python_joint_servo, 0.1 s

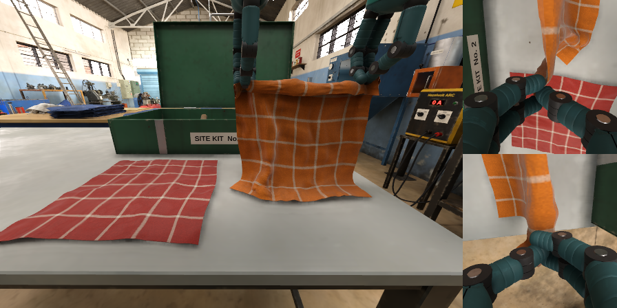R joints 106 80 -54 116 96 -97 63, 489 -229 198, 18 1 -98, 98 0 18, 0, tips 0 0 140, 12 -1 142, -12 6 146. L joints 129 39 -73 95 -85 95 -95, 492 -23 198, 17 2 -99, -99 -1 -17, 0, tips 0 5 145, 12 -3 147, -12 -4 147. Torso joints 369. Base. Head 0 20. Camera 186 0 172, 94 0 -34, 0 -100 0
right.servo_j([1.855, 1.392, -0.949, 2.031, 1.675, -1.695, 1.094])
right.gripper.move(0.000)
right.move_thumb(0.000, 0.000, 0.140)
right.move_index(0.012, -0.001, 0.142)
right.move_middle(-0.012, 0.006, 0.146)
left.servo_j([2.248, 0.687, -1.280, 1.664, -1.475, 1.654, -1.650])
left.gripper.move(0.000)
left.move_thumb(0.000, 0.005, 0.145)
left.move_index(0.012, -0.003, 0.147)
left.move_middle(-0.012, -0.004, 0.147)
torso.move(0.369)
base.move(0.000, 0.000, 0.000)
head.move(0.000, 0.348)

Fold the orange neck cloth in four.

right.servo_j([1.827, 1.354, -0.972, 1.972, 1.627, -1.672, 1.057])
right.move_thumb(0.000, 0.017, 0.129)
right.move_index(0.012, -0.014, 0.135)
right.move_middle(-0.012, -0.015, 0.134)
left.servo_j([2.218, 0.673, -1.299, 1.613, -1.510, 1.629, -1.694])
left.move_thumb(0.000, -0.024, 0.126)
left.move_index(0.012, 0.021, 0.133)
left.move_middle(-0.012, 0.020, 0.133)
head.move(0.002, 0.349)
